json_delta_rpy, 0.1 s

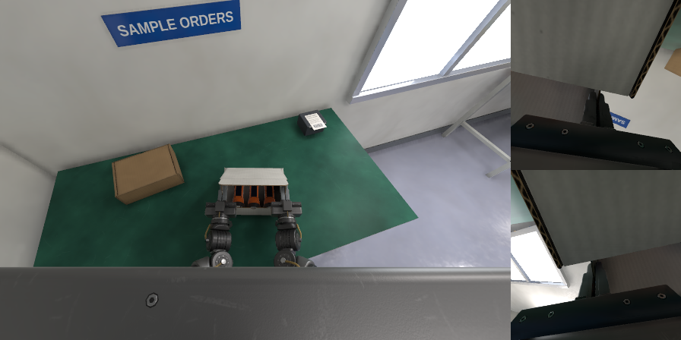R 490 -115 142, 100 0 7, 0 100 0, 2. L 488 129 143, 100 0 8, 0 100 0, 2. Base. Head 0 57. Camera 120 1 840, 54 0 -84, 0 -100 0

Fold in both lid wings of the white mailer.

{"right": {"grip": 0.00}, "left": {"position": {"x": 0.1, "y": -0.4, "z": 0.3}, "grip": 0.18}}
